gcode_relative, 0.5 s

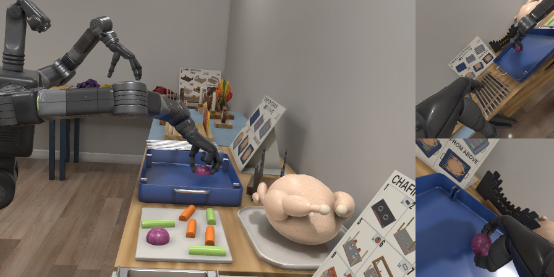R 638 -147 912, 0 1 -100, 96 -27 0, 49, tips 15 14 124, 24 78 125, 6 79 125, -10 42 56, -22 42 51. L 421 292 1183, 0 0 -100, -91 42 0, 96, tips 15 12 123, 21 -106 124, 4 -106 125, -13 -107 122, -28 -104 102. Base. Camera 113 -1554 1349, 35 91 -21, 94 -34 8

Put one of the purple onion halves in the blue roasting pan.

T1 G91 G1 X0.4 Y0.1 Z-17.9 A0.0 B0.0 C0.0 S34.3
